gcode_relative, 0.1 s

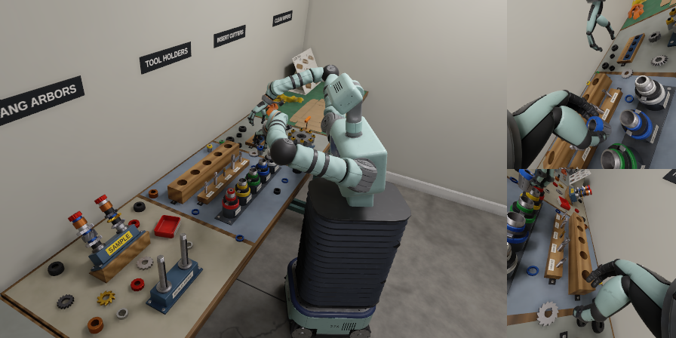R 443 -413 203, 0 0 -100, 92 38 0, 44, tips 12 11 105, 20 67 106, 6 67 105. L 433 -131 213, 0 0 -100, -65 76 0, 24, tips 12 -21 104, 20 -56 105, 5 -58 106. Base. Camera 532 1264 1002, -4 -84 -55, -100 1 6

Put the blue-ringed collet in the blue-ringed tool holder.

T2 G91 G1 X0.0 Y0.0 Z0.0 A0.0 B0.0 C0.0 S9.1
M100 (base) -4.7 -14.5 0.5
